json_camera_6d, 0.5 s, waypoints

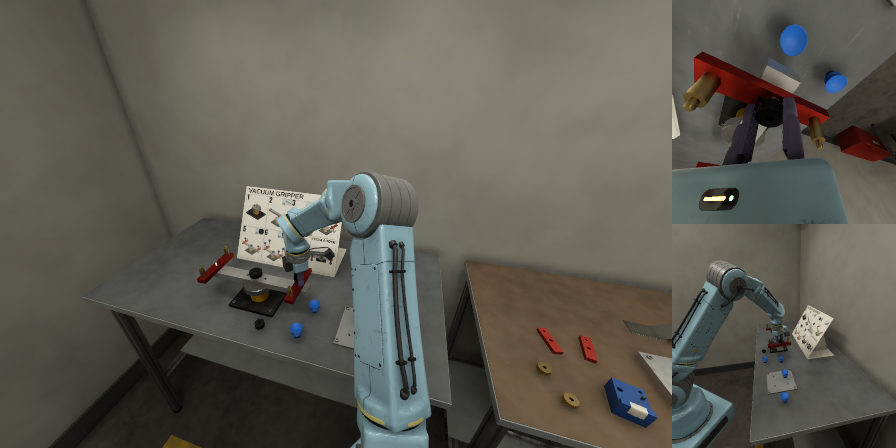R -108 171 782, 0 87 49, 43 45 -78, 28. Base. Camera 664, 0 -87 -50
{"arm": {"position": [-0.108, 0.171, 0.782], "rotation": [0.901, -0.210, 0.379, 0.434, 0.446, -0.783], "gripper": 0.028}, "base": [0.000, 0.000, 0.000]}

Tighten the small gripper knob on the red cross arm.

{"arm": {"position": [-0.122, 0.172, 0.783], "rotation": [0.810, 0.285, -0.512, -0.586, 0.396, -0.707], "gripper": 0.000}, "base": [0.000, 0.000, 0.000]}
